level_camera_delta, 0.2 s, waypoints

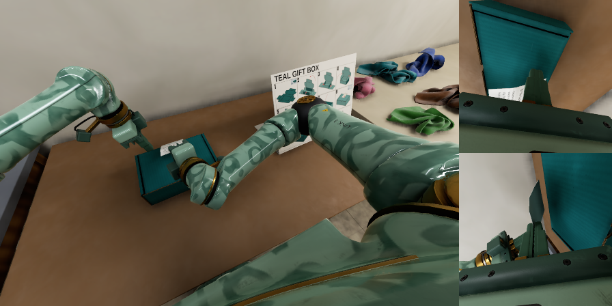R -165 369 295, -61 34 72, 15 94 -31, 0. L -254 383 323, 18 98 8, -45 1 89, 0. Base. Head -25 52. Camera 527, 0 79 61, 100 0 0

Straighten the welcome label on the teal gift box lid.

R500522491500500500499 L500500500500499500500 B500500500 E501500
